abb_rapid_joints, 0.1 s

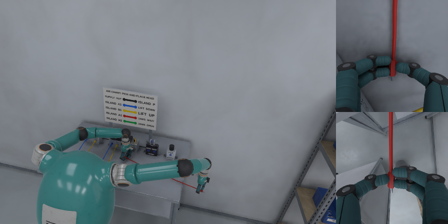R joints 43 114 -68 85 121 -57 -5, 301 -662 19, -1 0 -100, 96 -28 -1, 5, tips 0 -13 130, 12 9 132, -12 9 131. L joints 94 15 -70 72 77 -90 58, 473 -90 1, 0 0 -100, -96 29 0, 7, tips 0 14 129, 12 -10 130, -12 -11 130. Torso joints 452. Base. Camera -813 -580 1258, 84 13 -52, 20 -98 8
T_ROB_R: MoveAbsJ [43.5,114.3,-67.7,85.2,121.4,-57.1,-5.1], vmax, fine, tool0;
T_ROB_R: g_MoveTo 4.9;
T_ROB_R: Set_thumb [0.0,-13.0,129.5];
T_ROB_R: Set_index [11.5,8.8,131.7];
T_ROB_R: Set_middle [-11.5,9.4,131.1];
T_ROB_L: MoveAbsJ [94.3,15.2,-69.9,72.3,77.0,-89.9,58.0], vmax, fine, tool0;
T_ROB_L: g_MoveTo 7.3;
T_ROB_L: Set_thumb [0.0,14.2,129.1];
T_ROB_L: Set_index [11.5,-9.6,130.3];
T_ROB_L: Set_middle [-11.5,-10.7,130.2];
Set_torso [451.8];
Set_base [0.0,0.0,0.0];

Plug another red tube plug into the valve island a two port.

T_ROB_R: MoveAbsJ [43.5,114.3,-67.7,85.2,121.3,-57.2,-5.3], vmax, fine, tool0;
T_ROB_R: g_MoveTo 0.0;
T_ROB_R: Set_thumb [0.0,0.5,120.5];
T_ROB_R: Set_index [11.5,-3.2,123.7];
T_ROB_R: Set_middle [-11.5,-2.1,124.5];
T_ROB_L: MoveAbsJ [94.4,15.3,-69.8,72.4,77.1,-90.1,57.9], vmax, fine, tool0;
T_ROB_L: g_MoveTo 0.0;
T_ROB_L: Set_thumb [0.0,11.4,127.9];
T_ROB_L: Set_index [11.5,-8.3,129.3];
T_ROB_L: Set_middle [-11.5,-8.2,129.4];
